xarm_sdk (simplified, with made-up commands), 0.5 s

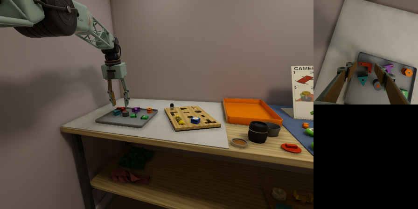R 1156 303 67, 15 3 -99, 12 -99 -1, 73. Base. Camera 323 -232 327, 91 31 -29, 32 -95 -4
arm.set_servo_cartesian([1155.5, 302.9, 67.2, -179.5, -8.5, 6.7])
arm.set_gripper_position(351)
base.move(0.0, 0.0, 0.0)

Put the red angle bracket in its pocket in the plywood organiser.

arm.set_servo_cartesian([1155.9, 303.4, 48.6, -179.5, -8.5, 6.7])
base.move(0.0, -0.1, 0.0)
